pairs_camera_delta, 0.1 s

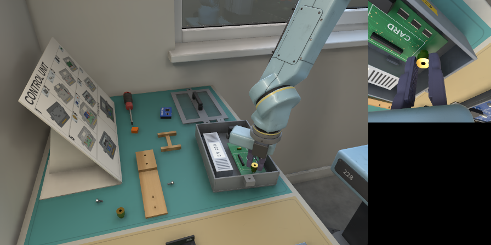R 186 106 637, -1 83 56, 89 26 -38, 15. Base. Camera 495, 1 -82 -57

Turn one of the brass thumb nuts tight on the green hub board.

position x=-3 y=+3 z=-3 rotation rx=-0.2 ry=+23.8 rz=+16.2 grip=-15 | base forward=+0 left=+0 turn_left=+0.0
